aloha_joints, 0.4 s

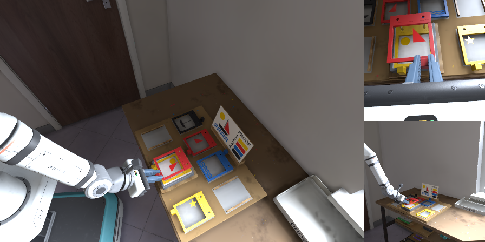R joints 2 26 134 -39 -30 17, 581 53 866, 68 30 -68, 40 -92 0, 13. Torso joints 437. Base. Camera 657 -212 1548, 3 59 -81, 100 -5 0
[0.036, 0.448, 2.341, -0.689, -0.530, 0.305, 0.12, 0.437, 0.000, 0.000, 0.000]

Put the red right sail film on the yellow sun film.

[0.036, 0.465, 2.349, -0.663, -0.550, 0.275, 0.00, 0.437, 0.000, 0.000, 0.000]
